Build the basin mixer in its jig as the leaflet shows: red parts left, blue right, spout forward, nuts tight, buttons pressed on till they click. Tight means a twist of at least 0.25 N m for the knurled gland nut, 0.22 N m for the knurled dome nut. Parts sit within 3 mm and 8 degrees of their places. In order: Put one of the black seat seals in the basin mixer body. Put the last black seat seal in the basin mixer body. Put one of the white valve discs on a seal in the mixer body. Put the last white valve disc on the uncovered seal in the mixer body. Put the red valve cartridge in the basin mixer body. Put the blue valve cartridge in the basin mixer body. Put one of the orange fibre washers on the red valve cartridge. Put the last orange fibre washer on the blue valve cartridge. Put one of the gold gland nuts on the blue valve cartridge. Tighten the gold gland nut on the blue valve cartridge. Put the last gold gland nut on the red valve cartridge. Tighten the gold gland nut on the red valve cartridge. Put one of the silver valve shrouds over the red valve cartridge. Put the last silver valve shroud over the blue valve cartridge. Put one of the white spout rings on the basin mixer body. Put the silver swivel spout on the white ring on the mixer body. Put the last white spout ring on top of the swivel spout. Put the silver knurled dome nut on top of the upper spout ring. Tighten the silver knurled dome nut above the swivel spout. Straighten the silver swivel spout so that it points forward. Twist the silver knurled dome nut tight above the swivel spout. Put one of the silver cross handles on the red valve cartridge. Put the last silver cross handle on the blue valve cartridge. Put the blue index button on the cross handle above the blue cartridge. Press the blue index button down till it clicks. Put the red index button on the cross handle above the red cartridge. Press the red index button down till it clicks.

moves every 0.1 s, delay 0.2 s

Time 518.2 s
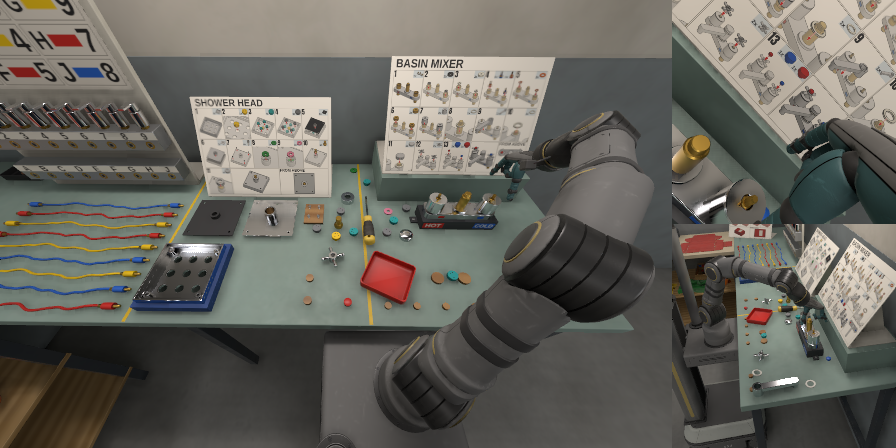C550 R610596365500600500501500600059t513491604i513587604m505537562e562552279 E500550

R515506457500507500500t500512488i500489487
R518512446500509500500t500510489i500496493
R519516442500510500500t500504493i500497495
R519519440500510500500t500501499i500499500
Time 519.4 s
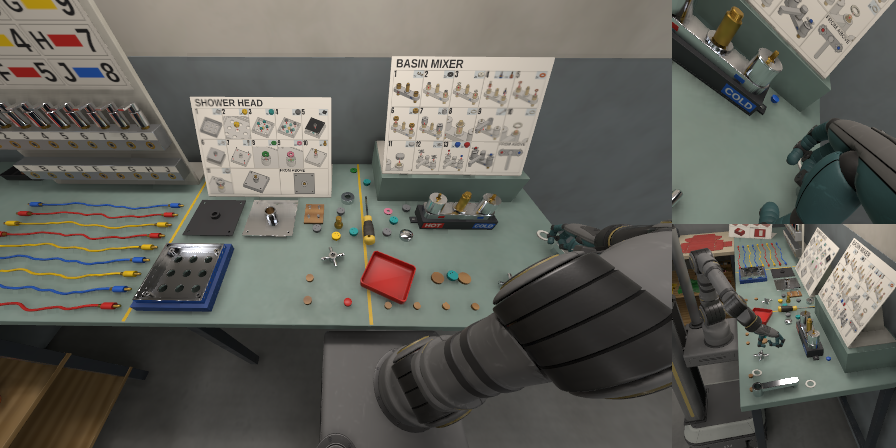C550 R626611315500600500529500596028t513511591i513567592m505536562e550547264 E500550

R509520475500504500500
R505513487
R502507494
hold
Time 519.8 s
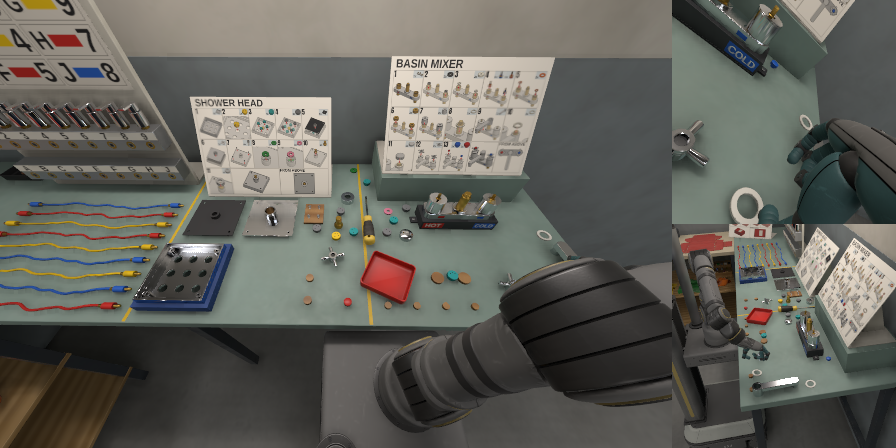C550 R630619303500600501535499594029t513510591i513568592m505537562e552547263 E500550

R500500500
hold
hold
hold
R500498502499504499500t500499500i500502499
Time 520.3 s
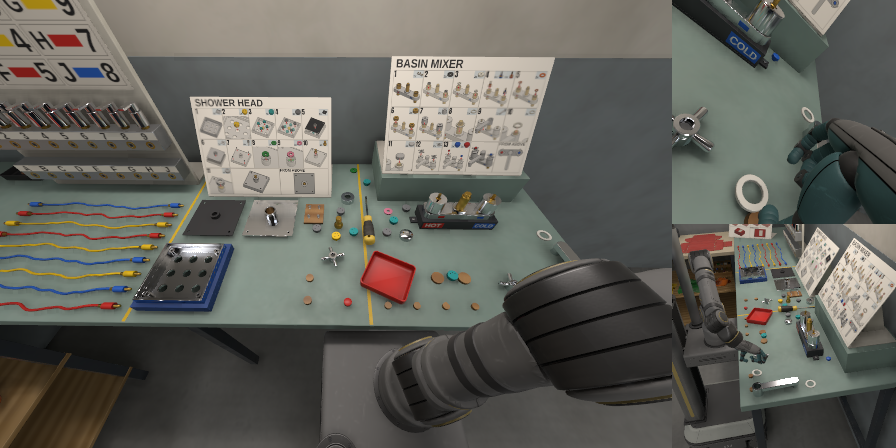C550 R631619302500600500536500593029t513510591i513568592m505537562e552547263 E500550

R500497503499508498500
R499496504498514496500i500502500
R499496505497519495500
R499497505496522495500
R499497506496523494500
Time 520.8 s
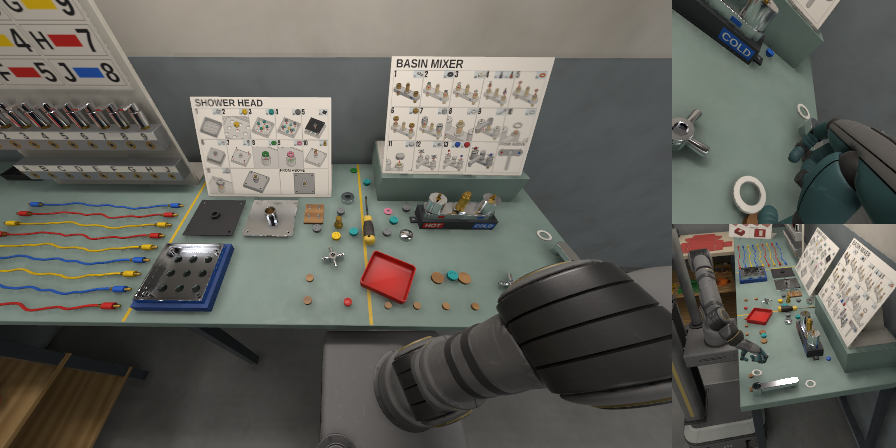C550 R631619303503600499545500589031t513510591i513570591m505537562e547546262 E500550

R499498506496523494500
R499498506495523494500
R499499507495523495500
R500499507495523496500
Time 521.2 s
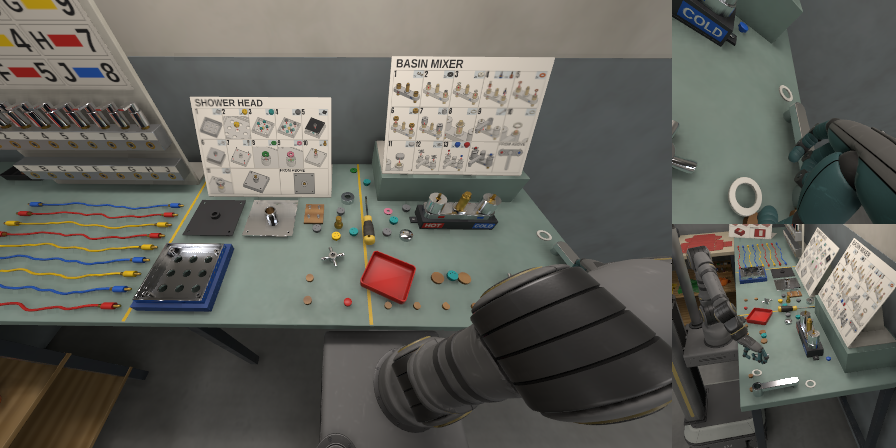C550 R630618304508599492569501572031t513510591i513570591m505537562e541546261 E500550

R500500507495522496500
R500500506495521496500
R501501505496517497500
R501501503497513498500
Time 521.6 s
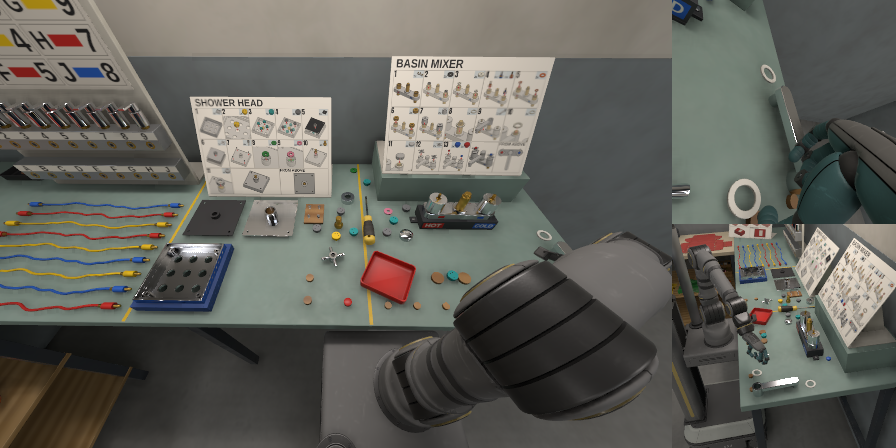C550 R630618306509598484583501555031t513510591i513570591m505537562e540546263 E500550

R501501502498508499500
R500501501499504499500
hold
hold
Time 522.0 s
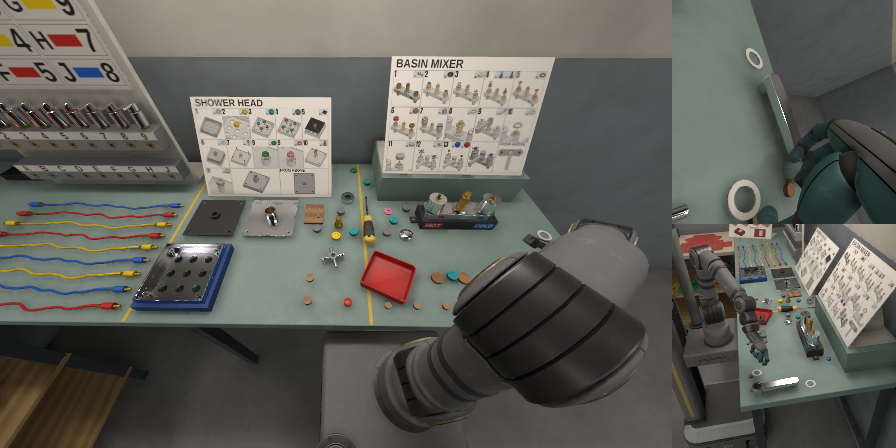C550 R630618307509598480591500543031t513510591i513570591m505537562e540546264 E500550

hold
R501507499500499500500
R502514498
R502521496499498500500
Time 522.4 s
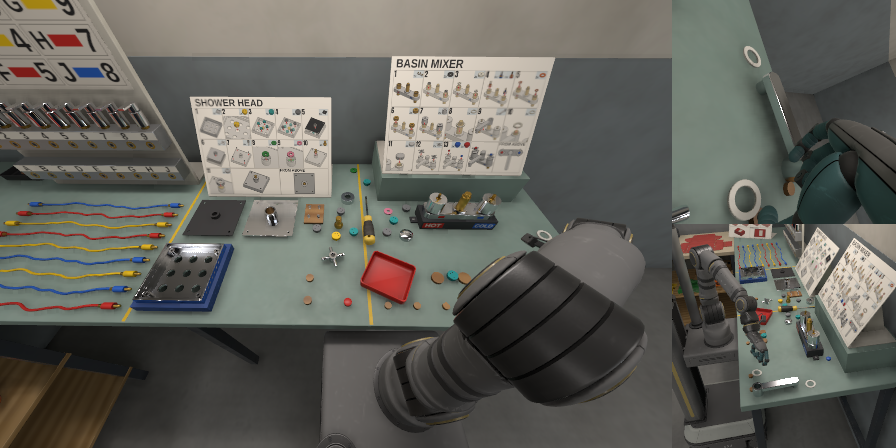C550 R631619306510597480591500542031t513510591i513570591m505537562e540546264 E500550

R503522496
R502524496
R503523496
R502522496
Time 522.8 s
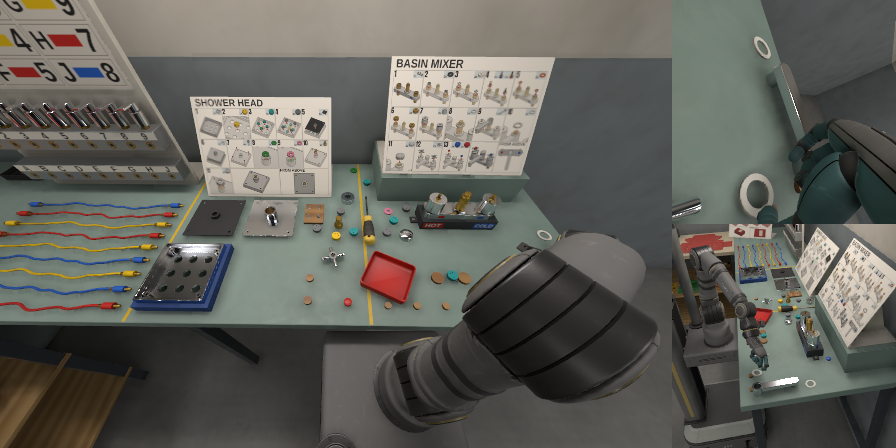C550 R631626305510597479590500544031t513510591i513570591m505537562e543546265 E500550

R502519496
R501513498
R501507499
hold
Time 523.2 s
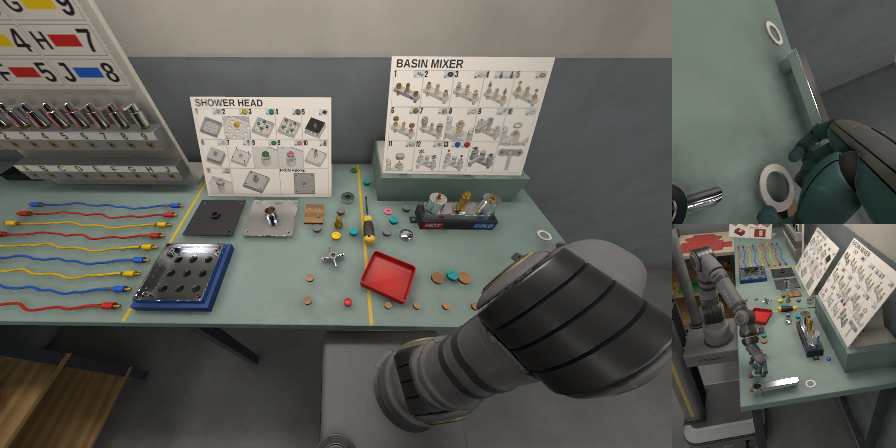C550 R632632304510597479590500544031t513510591i513570591m505537562e547546265 E500550

hold
hold
Rt500505500i500495500
hold
Ri500495500
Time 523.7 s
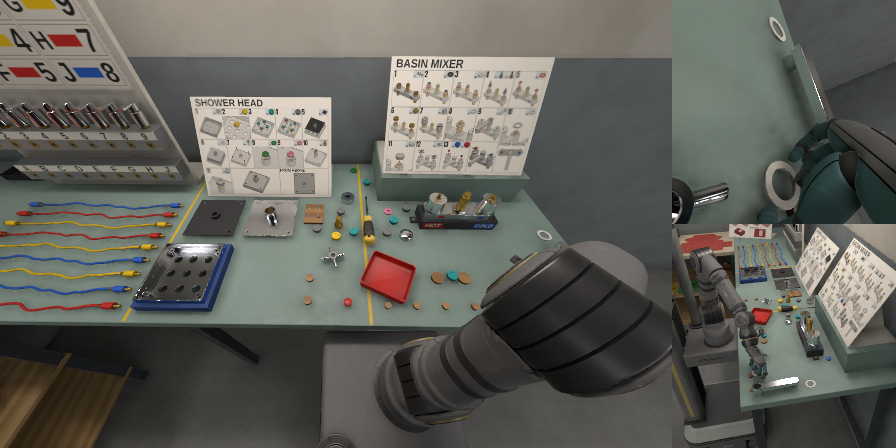C550 R632633304510597479590500544030t513510591i513569592m505537562e547546265 E500550

Rt501504500i501495500
Ri501495500
Ri501495500
Rt500499499i500499499
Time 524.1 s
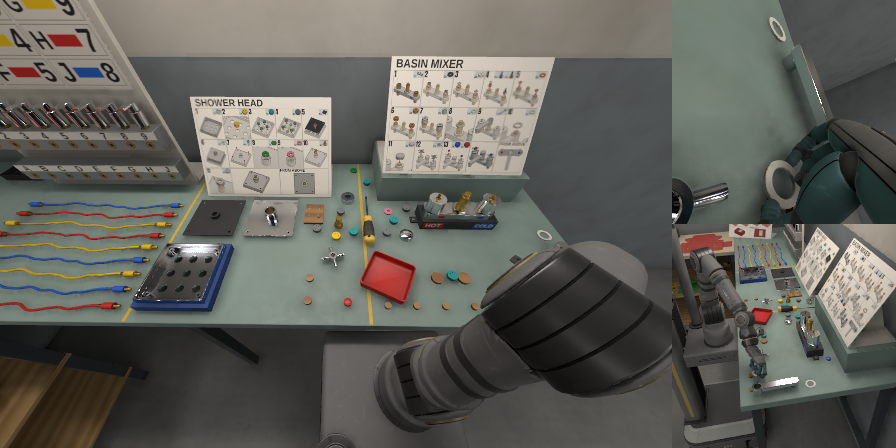C550 R632633304510597479590500544021t514515591i514562592m505537562e547546265 E500550

Rt499501499i500498499m500500498
Rm500500497
Rt500504499i500497499
Ri501496499m500500497
hold
